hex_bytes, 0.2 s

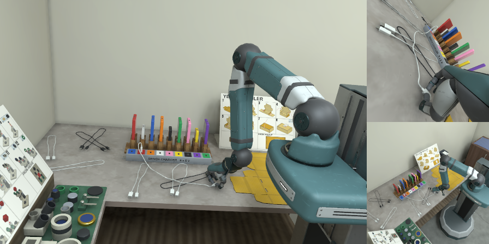R 203 709 1107, 10 98 14, -62 -5 78, 2, tips 18 34 106, 19 58 108, 6 43 70. Base. Camera 707, 4 37 93, 100 -10 0

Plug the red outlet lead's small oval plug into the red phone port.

803800814800800800FFE7F780E8018007ED7F78008007F0800800800
